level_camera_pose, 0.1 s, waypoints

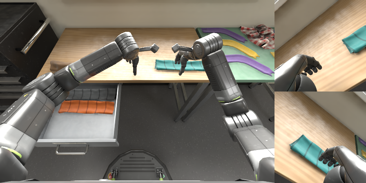R 221 471 464, -5 100 -6, 0 6 100, 70, tips 15 4 124, 21 89 125, 4 89 125, -13 90 122, -27 88 110. L -11 471 464, 5 100 -5, 0 -5 -100, 70, tips 15 -4 124, 21 -89 125, 4 -89 125, -13 -90 122, -27 -88 110. Base. Head 0 52. Camera 1323, 0 84 55, 100 0 0
R555618366495600494500506600070t500500500i500500500m500500500r500500500l500500500 L497618366505600495500495400070t500500500i500500500m500500500r500500500l500500500 B500500500 E500500

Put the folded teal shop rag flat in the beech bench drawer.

R556618366495600494500506600070l499503499 Ll499497499 B501445500 E499500
